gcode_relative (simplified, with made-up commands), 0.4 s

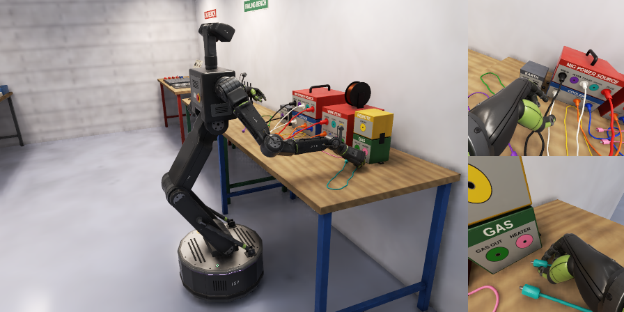R 626 -413 814, 50 45 -74, 66 -75 -1, 3, tips 15 33 124, 17 59 126, 7 44 69, -10 40 61, -21 40 55. L 461 353 1022, 42 -66 -62, -85 -53 -1, 19, tips 14 -23 124, 15 -70 125, 6 -44 74, -10 -40 66, -21 -39 60. Base. Camera -471 -1698 1457, 31 89 -34, 94 -34 -5

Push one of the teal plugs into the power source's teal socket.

T1 G91 G1 X-0.9 Y0.1 Z4.6 A0.0 B0.0 C0.0 S0.0
T1 M100 (thumb) 0.5 -0.8 -1.0
T1 M100 (middle) 0.0 0.1 -3.2
T1 M100 (ring) 0.1 0.5 -3.1
T1 M100 (little) -0.5 1.0 -2.4
T2 G91 G1 X0.0 Y0.0 Z0.0 A0.0 B0.0 C0.0 S19.2
